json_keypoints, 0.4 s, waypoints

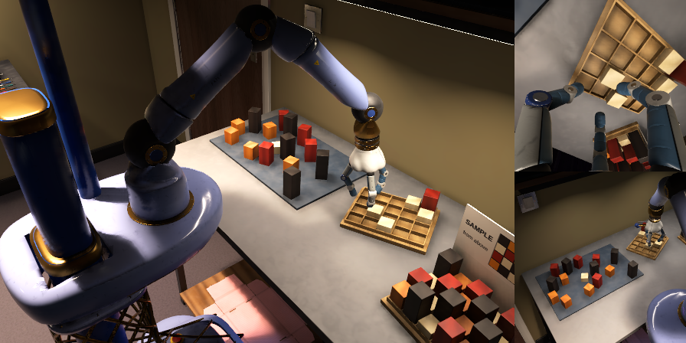R 540 -236 99, 5 -11 -99, 40 -91 12, 56, tips 0 -36 146, 31 18 147, -32 18 147. Base. Camera -239 -808 817, 49 67 -57, 80 -60 -2
{"arm": {"points": [534.3, -222.9, 217.8, 525.0, -201.6, 94.1, 555.6, -270.7, 103.3], "thumb": [0.0, -36.0, 146.3], "index": [31.3, 17.9, 146.7], "middle": [-31.5, 17.7, 146.7]}, "base": [0.0, 0.0, 0.000]}

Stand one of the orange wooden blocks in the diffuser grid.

{"arm": {"points": [521.3, -82.6, 235.7, 510.7, -56.5, 112.9, 540.0, -126.7, 119.2], "thumb": [0.0, -35.8, 146.3], "index": [31.8, 18.0, 146.6], "middle": [-31.2, 17.4, 146.6]}, "base": [0.0, 0.2, 0.000]}
